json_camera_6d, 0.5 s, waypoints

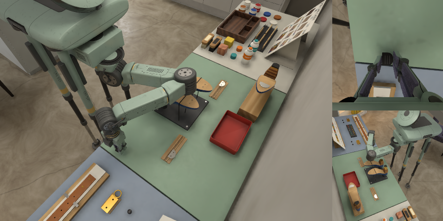R -220 173 964, 0 58 82, 87 41 -29, 28. Base. Camera 1732, 0 -58 -82
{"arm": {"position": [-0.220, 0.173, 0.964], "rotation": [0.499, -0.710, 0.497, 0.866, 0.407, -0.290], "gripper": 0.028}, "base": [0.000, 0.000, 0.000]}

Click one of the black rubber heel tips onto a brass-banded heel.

{"arm": {"position": [-0.220, 0.171, 0.960], "rotation": [0.500, -0.710, 0.496, 0.866, 0.407, -0.290], "gripper": 0.018}, "base": [-0.002, 0.003, 0.000]}
